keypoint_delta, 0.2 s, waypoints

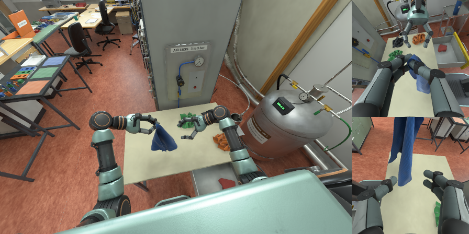R 35 590 357, -79 61 -5, -20 -18 96, 55, tips 0 -37 146, 12 35 147, -12 35 147. L -101 497 336, 77 55 31, 20 26 -95, 0, tips 0 5 145, 12 -2 146, -12 -2 148. Base. Head -12 52. Camera 1689, 0 79 61, 100 0 0

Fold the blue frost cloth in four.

R500500500500501495498499504t500500500i500500500m500501500 L500501499501499501501498501t500477486i500517490m500521488 B500500500 E501500
